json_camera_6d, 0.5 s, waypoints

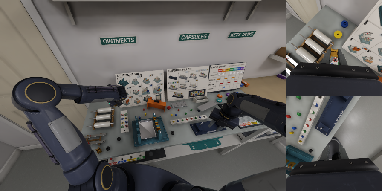R 413 185 574, 0 72 69, 76 45 -47, 30. L -210 57 739, -37 31 88, 75 -46 48, 23. Base. Camera 705, 0 -72 -69
{"right": {"position": [0.413, 0.185, 0.574], "rotation": [0.647, -0.526, 0.552, 0.763, 0.445, -0.469], "gripper": 0.030}, "left": {"position": [-0.210, 0.057, 0.739], "rotation": [-0.551, -0.833, 0.056, 0.747, -0.462, 0.478], "gripper": 0.023}, "base": [0.000, 0.000, 0.000]}

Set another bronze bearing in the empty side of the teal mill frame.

{"right": {"position": [0.413, 0.186, 0.574], "rotation": [0.647, -0.526, 0.552, 0.763, 0.445, -0.469], "gripper": 0.030}, "left": {"position": [-0.046, 0.141, 0.660], "rotation": [-0.161, -0.967, 0.195, 0.981, -0.136, 0.136], "gripper": 0.000}, "base": [0.000, 0.000, 0.000]}
